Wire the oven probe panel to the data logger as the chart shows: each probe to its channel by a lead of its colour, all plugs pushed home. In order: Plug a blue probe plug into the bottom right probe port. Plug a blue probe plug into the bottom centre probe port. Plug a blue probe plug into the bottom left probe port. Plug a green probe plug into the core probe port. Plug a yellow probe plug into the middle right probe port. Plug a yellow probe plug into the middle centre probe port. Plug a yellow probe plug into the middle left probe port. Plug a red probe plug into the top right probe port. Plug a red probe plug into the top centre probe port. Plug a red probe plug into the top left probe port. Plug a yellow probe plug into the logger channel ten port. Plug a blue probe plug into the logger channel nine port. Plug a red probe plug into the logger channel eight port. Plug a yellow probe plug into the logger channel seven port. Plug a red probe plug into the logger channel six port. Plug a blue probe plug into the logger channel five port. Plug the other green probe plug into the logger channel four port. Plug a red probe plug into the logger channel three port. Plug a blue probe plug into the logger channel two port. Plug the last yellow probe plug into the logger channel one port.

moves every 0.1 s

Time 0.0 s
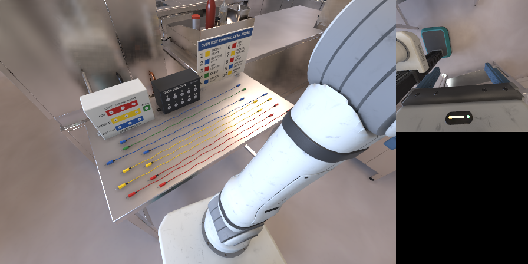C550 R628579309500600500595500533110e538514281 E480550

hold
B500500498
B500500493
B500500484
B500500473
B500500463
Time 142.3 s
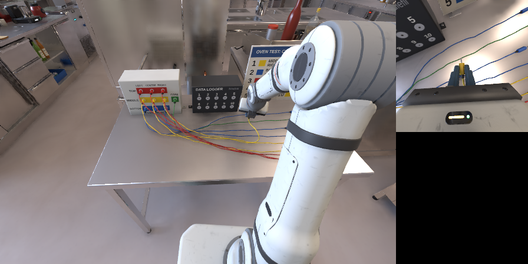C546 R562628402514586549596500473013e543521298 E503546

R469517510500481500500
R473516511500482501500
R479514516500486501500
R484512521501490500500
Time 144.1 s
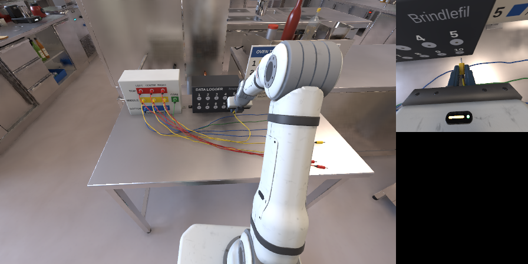C546 R550637424499586551600500502013e543532319 E503546

R500499502
hold
hold
hold
R499500503
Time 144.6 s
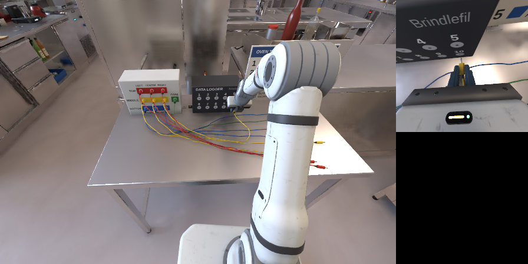C546 R550637425499586551600500502013e543532319 E503546

R499500507
R499500508500499500500
R500500507
R500499505
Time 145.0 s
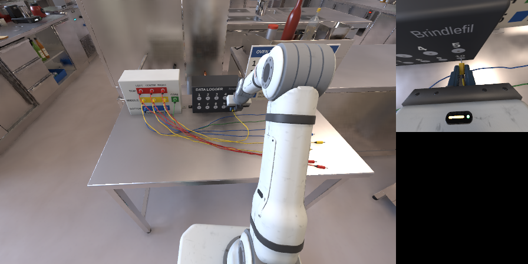C546 R550637428498586551600500503013e543533321 E503546

hold
hold
hold
R501499505
R501499508
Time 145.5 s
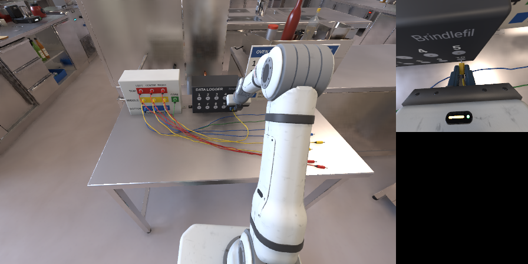C546 R550637429498586551600500503013e543534322 E503546

hold
R501499504
hold
hold
R501499508
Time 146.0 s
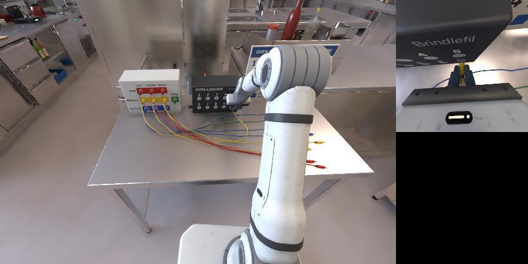C546 R550637430498587550600500504013e543535323 E503546

R500499512
hold
R501500508
R501499507
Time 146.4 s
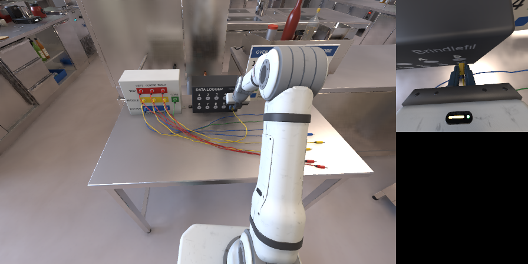C546 R550637431498587549600500503013e543536324 E503546

hold
hold
R501499503
R501499500
R501499499
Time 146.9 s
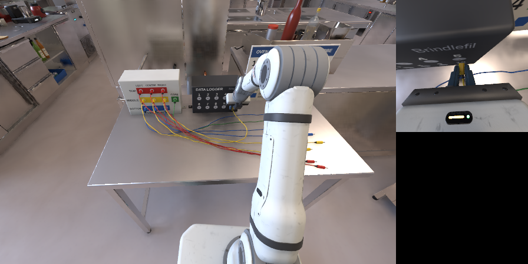C546 R550637431498586550600500503013e543535323 E503546

hold
hold
R501499500500501500512
hold
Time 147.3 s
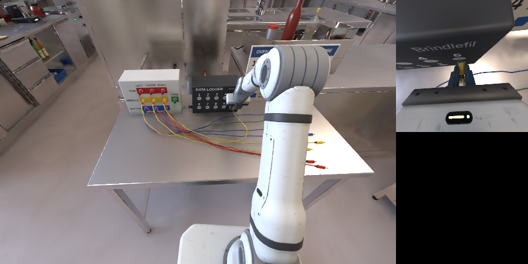C546 R550637431498586551600500503013e543535323 E503546

R501499501
hold
hold
hold
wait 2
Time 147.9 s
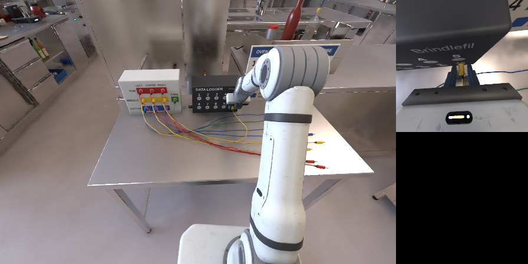C546 R550637431498586551600500503025e543535323 E503546

R502492490
R505485481500501500500
R515484478501506500500
R526488482500513500500
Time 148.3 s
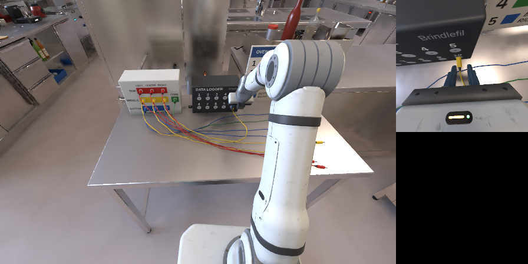C546 R553632425500586552600500499025e544531317 E503546

R534491485499517500500
R537492484500518500500
R539493484500519500500
R539493484500519500500
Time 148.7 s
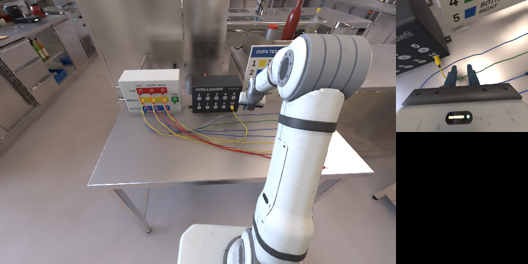C546 R568629418513586550596501473025e546527311 E503546

R539493485499519500500
R539494484499520500500
R539495484500520499500
R539496483500519499500
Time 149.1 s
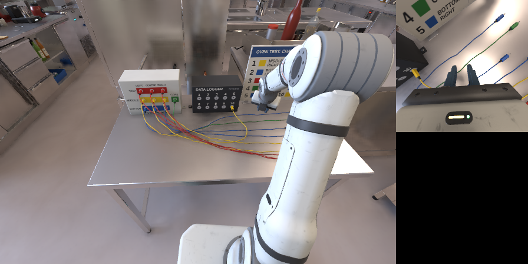C546 R585626411527586543584501446025e549526308 E503546

R539497483500519500500
R539499484500519500500
R538501484500519500500
R538502483499519500500
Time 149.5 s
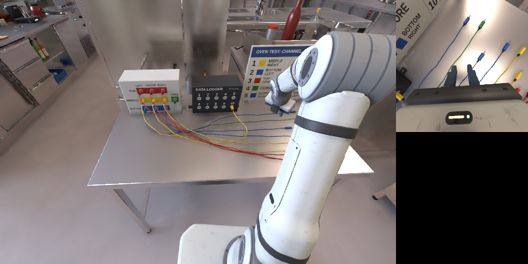C546 R601626403538586534566501425025e553526307 E503546

R538502483499519500500
R538503483500519500500
R537505483500519500500
R537505483500519499500
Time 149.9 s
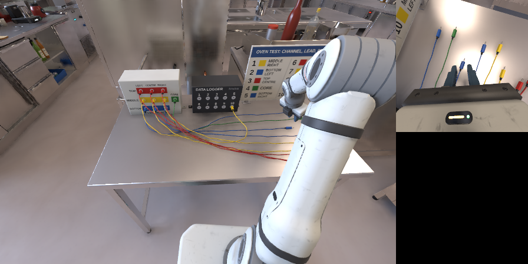C546 R618627395545586522542501409025e558528309 E503546

R537505483500519499500
R535506484500519500500
R530507487499517500500
R524510490499514500500
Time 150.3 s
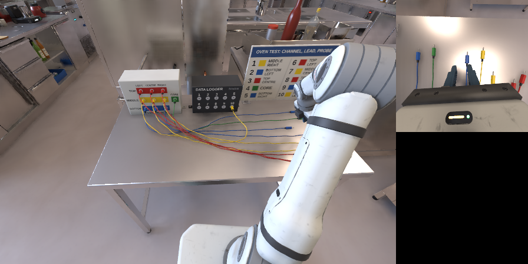C546 R632630388550586508516500401025e564532312 E503546

R517514494500511500500
R512518496500509500500
R506512499
R502504500500501499500
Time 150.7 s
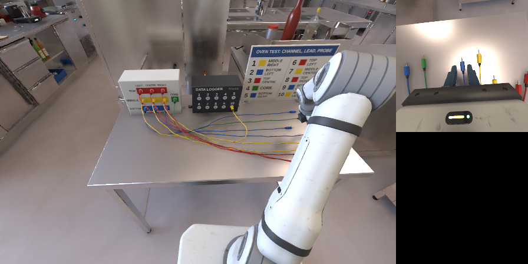C546 R638636386550587502503500400025e568536316 E503546

hold
hold
hold
R502507500
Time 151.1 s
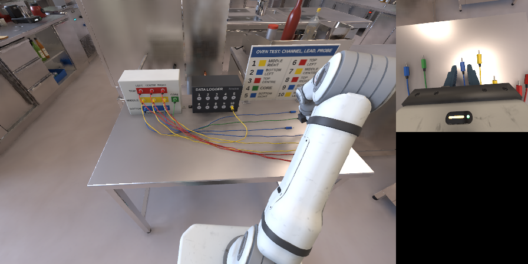C546 R638636386551586502503500400025e569536316 E503546

R505513499500499500500
R507517499500498500500
R505515499
R503514500500499500500
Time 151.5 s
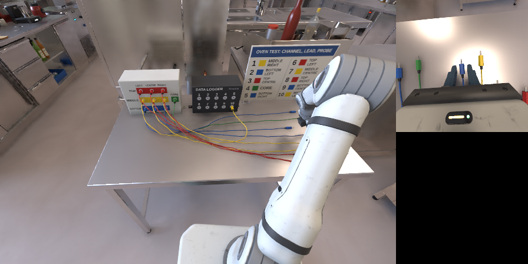C546 R640642386551586503505500400025e571538318 E503546

R501513500
R500508500
R500504500
hold
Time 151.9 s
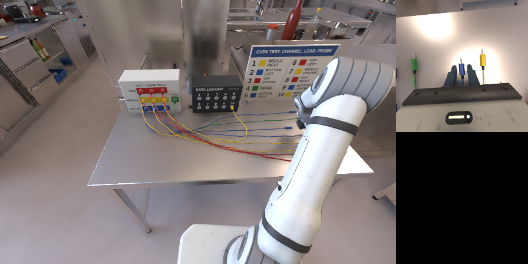C546 R641646386551586503506500400025e572540320 E503546

hold
R500503500500500500476
hold
hold
hold
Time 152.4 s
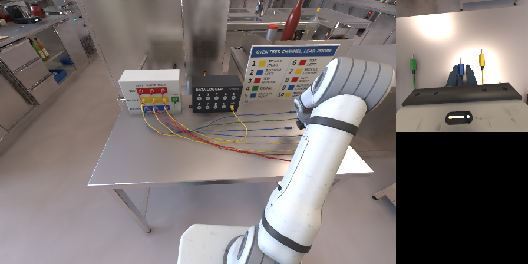C546 R641646386551586503505500400014e572540320 E503546

hold
hold
hold
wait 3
R496490501501498501500
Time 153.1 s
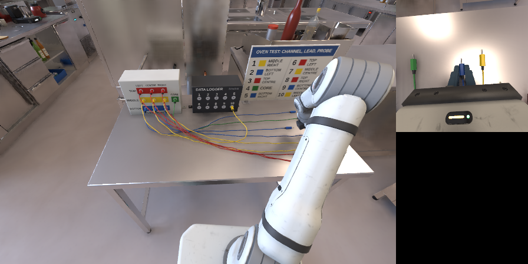C546 R640646386551586503506500400013e572540320 E503546

R491478502501495501500
R480471504500490500500
R469474507500485500500
R461476510500482500500
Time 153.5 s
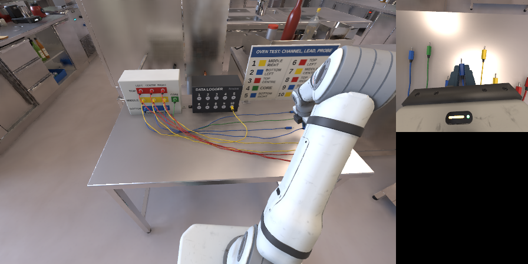C546 R630635389549586512523501403013e566533314 E503546

R457476510500481500500
R454476511500481500500
R454477512500481500500
R454480511500481500500
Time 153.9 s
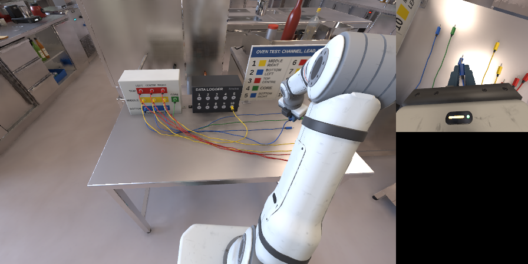C546 R611624394545586526550500413013e556526306 E503546

R454483511500481501500
R454487511500481501500
R454491511500480500500
R454495511500480500500
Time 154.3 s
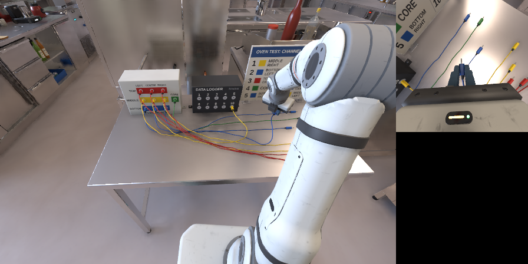C546 R591619399535586537573500431013e549522300 E503546

R454499511500481501500
R454505511500481501500
R453509510500481500500
R453513510500481500500
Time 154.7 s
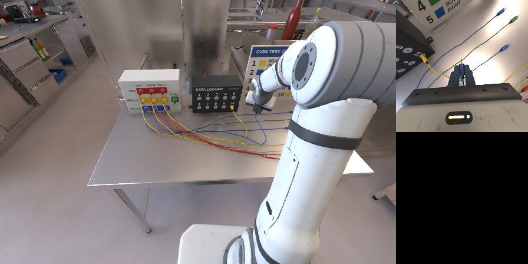C546 R571622404524586545589500454013e544521299 E503546

R453516510500480500500
R454519510500480501500
R454520510500481501500
R456518511501481500500
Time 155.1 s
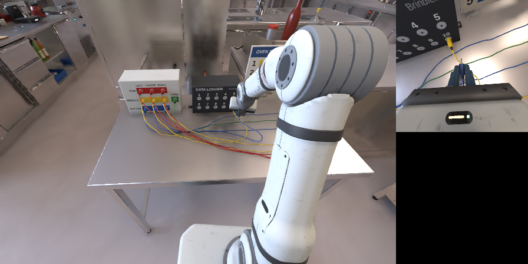C546 R551630409509586550598500482013e541523304 E503546

R461517512501482500500
R470514516500486501500
R479512520500490501500
R489510524500493500500
